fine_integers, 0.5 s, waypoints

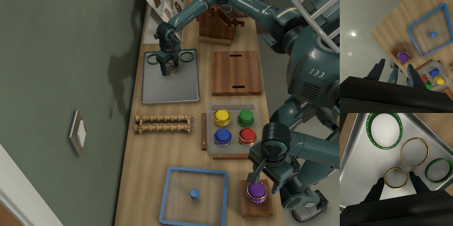R 454 -449 16, 0 0 -100, -90 -44 0, 69. L 450 309 247, -1 0 -100, 25 -97 0, 60. Base. Camera 816 716 1209, -17 -60 -78, -92 37 -8
45371,-44893,1599,-26596,16662,48,6878,45007,30902,24707,-31149,-3895,128,6043,0,0,0

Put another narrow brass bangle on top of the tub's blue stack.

45328,-44400,3122,-26574,16658,-111,5709,45019,30892,24700,-31219,-3738,145,6043,-30,1,1
